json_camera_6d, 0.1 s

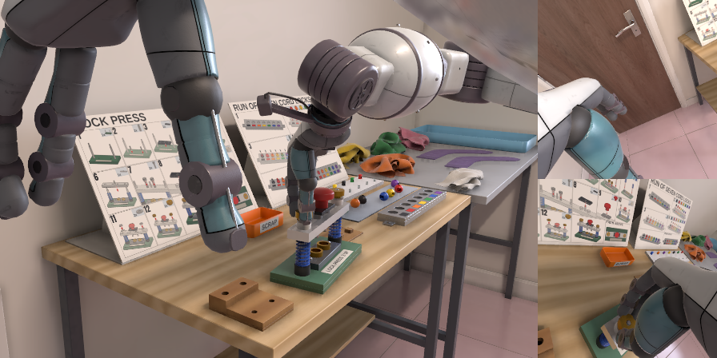R 58 51 829, -2 97 24, -6 -24 97, 18, tips 21 37 153, 34 74 154, 9 77 154. L -87 11 280, -1 97 24, 88 13 -45, 119, tips 22 14 152, 30 -130 154, 6 -130 154. Base. Camera 387, 2 -97 -24
{"right": {"position": [0.058, 0.051, 0.829], "rotation": [-0.998, -0.008, -0.069, -0.065, -0.243, 0.968], "gripper": 0.018, "thumb": [0.021, 0.037, 0.153], "index": [0.034, 0.074, 0.154], "middle": [0.009, 0.077, 0.154]}, "left": {"position": [-0.087, 0.011, 0.280], "rotation": [0.469, -0.207, 0.859, 0.883, 0.126, -0.452], "gripper": 0.119, "thumb": [0.022, 0.014, 0.152], "index": [0.030, -0.130, 0.154], "middle": [0.006, -0.130, 0.154]}, "base": [0.000, 0.000, 0.000]}

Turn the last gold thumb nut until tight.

{"right": {"position": [0.059, 0.049, 0.831], "rotation": [-0.967, -0.083, 0.242, 0.255, -0.239, 0.937], "gripper": 0.003, "thumb": [0.029, 0.061, 0.146], "index": [0.032, 0.066, 0.151], "middle": [0.008, 0.066, 0.149]}, "left": {"position": [-0.087, 0.012, 0.280], "rotation": [0.469, -0.208, 0.858, 0.883, 0.126, -0.452], "gripper": 0.119, "thumb": [0.022, 0.014, 0.152], "index": [0.030, -0.130, 0.154], "middle": [0.006, -0.130, 0.154]}, "base": [0.000, 0.000, 0.000]}
